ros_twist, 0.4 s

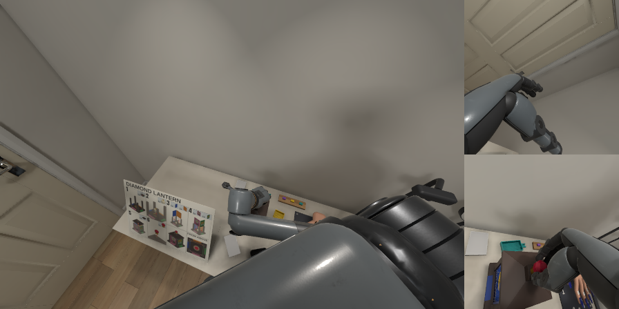R 337 -235 995, 0 -1 -100, 21 -98 1, 21, tips 17 27 123, 25 63 125, 6 66 124, -14 43 56. L 371 432 1447, 84 -53 5, -53 -81 25, 96, tips 17 13 122, 29 -106 123, 6 -107 125, -18 -107 121. Base. Head -23 51. Camera 121 -30 1666, 58 -25 -78, -40 -92 0

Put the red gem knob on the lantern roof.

right_twist: {linear: {x: 0.000, y: 0.000, z: 0.000}, angular: {x: 0.00, y: 0.00, z: 0.00}}
right_gripper: {position: 0.025}
right_thumb: {thumb_x: -0.005, thumb_y: -0.055, thumb_z: 0.014}
right_index: {index_x: 0.003, index_y: 0.030, index_z: 0.007}
right_middle: {middle_x: 0.000, middle_y: 0.034, middle_z: 0.012}
right_ring: {ring_x: 0.000, ring_y: 0.000, ring_z: 0.000}
left_twist: {linear: {x: 0.000, y: 0.000, z: 0.000}, angular: {x: 0.00, y: 0.00, z: 0.00}}
left_gripper: {position: 0.096}
left_thumb: {thumb_x: 0.000, thumb_y: 0.000, thumb_z: 0.000}
left_index: {index_x: 0.000, index_y: 0.000, index_z: 0.000}
left_middle: {middle_x: 0.000, middle_y: 0.000, middle_z: 0.000}
left_ring: {ring_x: 0.000, ring_y: 0.000, ring_z: 0.000}
cmd_vel: {linear: {x: 0.000, y: 0.000}, angular: {z: 0.000}}
head: {pan: 0.00, tilt: 0.00}
